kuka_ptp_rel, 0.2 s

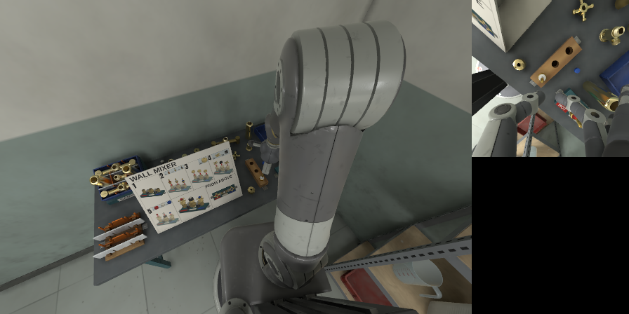R joints -24 13 -34 135 2 36 0, 443 -60 142, 7 -3 -100, 88 -47 8, 19, tips 0 -22 176, 30 125 157, 0 20 178, -30 122 159. Torso joints 809. Camera 14 148 820, 59 -8 -80, -13 -99 0

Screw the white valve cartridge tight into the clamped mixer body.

PTP_REL {A1 -2.49, A2 2.82, A3 -0.07, A4 0.90, A5 3.39, A6 -2.71, A7 0.48}
GRIP(18.4)
